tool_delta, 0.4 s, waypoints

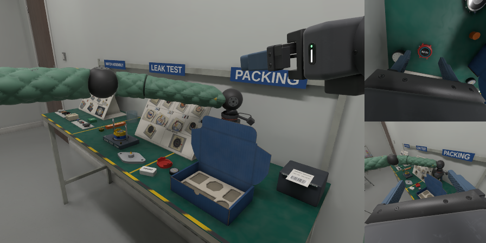R 149 2 308, -19 11 98, 97 -15 20, 110. L 195 378 803, 0 100 0, -66 -1 -75, 72. Base. Camera 438, 0 31 95, 100 -1 0

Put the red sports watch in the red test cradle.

R500500500500500500500 L498498501501500500500 B500500500
